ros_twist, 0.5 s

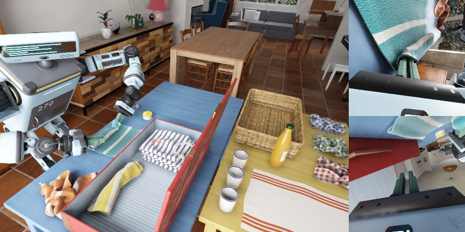R 582 -137 135, 54 82 -21, -82 56 10, 11. L 464 98 31, -1 -80 -60, -38 -55 74, 5. Base. Camera 1166 -675 740, -35 77 -54, 90 44 4

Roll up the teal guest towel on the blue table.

right_twist: {linear: {x: -0.052, y: 0.024, z: 0.028}, angular: {x: -0.73, y: -1.71, z: 0.57}}
right_gripper: {position: 0.011}
left_twist: {linear: {x: 0.000, y: 0.000, z: 0.000}, angular: {x: 0.00, y: 0.00, z: 0.00}}
left_gripper: {position: 0.000}
cmd_vel: {linear: {x: 0.000, y: 0.000}, angular: {z: 0.000}}
